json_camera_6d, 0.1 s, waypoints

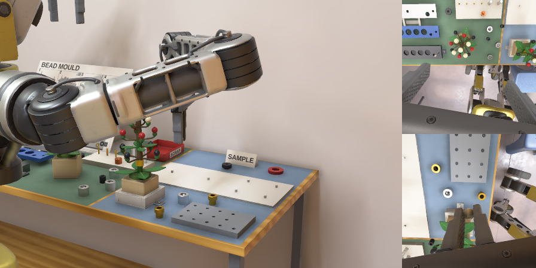R -49 6 1193, 0 96 28, -23 27 -93, 14. L -358 -309 1373, 0 96 28, 74 19 -65, 110. Base. Camera 527, 0 -96 -28
{"right": {"position": [-0.049, 0.006, 1.193], "rotation": [0.972, 0.063, -0.225, -0.234, 0.271, -0.934], "gripper": 0.014}, "left": {"position": [-0.358, -0.309, 1.373], "rotation": [0.673, -0.203, 0.712, 0.740, 0.190, -0.645], "gripper": 0.110}, "base": [0.000, 0.000, 0.000]}

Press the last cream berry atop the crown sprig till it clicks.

{"right": {"position": [-0.112, -0.057, 1.229], "rotation": [0.972, 0.068, -0.224, -0.234, 0.268, -0.935], "gripper": 0.011}, "left": {"position": [-0.358, -0.309, 1.373], "rotation": [0.673, -0.203, 0.712, 0.740, 0.189, -0.645], "gripper": 0.110}, "base": [0.000, 0.000, 0.000]}
